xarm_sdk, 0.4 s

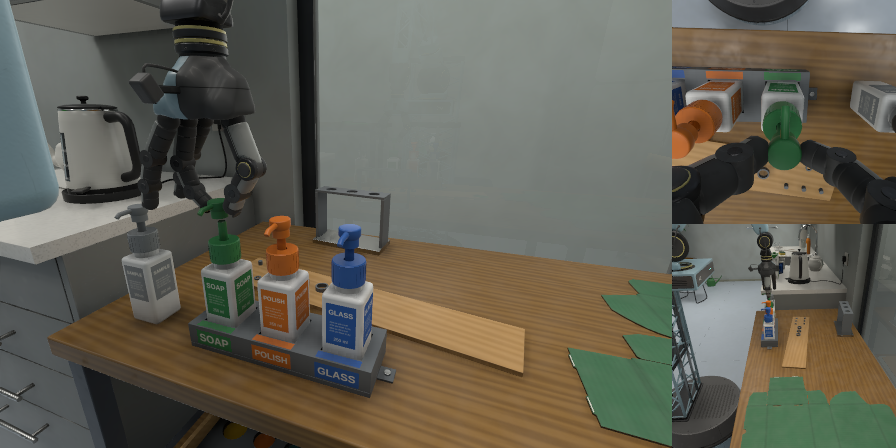R 493 113 224, 1 1 -100, 3 100 1, 21, tips 0 -23 175, 30 94 176, 0 21 177, -30 99 175. Base. Camera 130 -193 339, 89 33 -32, 35 -94 0
arm.set_servo_cartesian([493.0, 113.4, 224.5, 179.2, 0.6, 178.3])
arm.set_gripper_position(116)
arm.move_thumb(0.0, -23.0, 175.0)
arm.move_index(30.3, 93.9, 176.1)
arm.move_middle(0.0, 21.0, 177.1)
arm.move_ring(-30.3, 98.7, 175.0)
base.move(0.0, 0.0, 0.0)

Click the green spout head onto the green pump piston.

arm.set_servo_cartesian([492.8, 112.1, 220.8, 178.7, 0.5, 177.3])
arm.set_gripper_position(34)
arm.move_thumb(0.0, -1.4, 165.9)
arm.move_index(30.3, 94.0, 176.0)
arm.move_middle(0.0, -12.5, 161.0)
arm.move_ring(-30.3, 98.9, 175.0)
base.move(0.2, 0.0, 0.0)
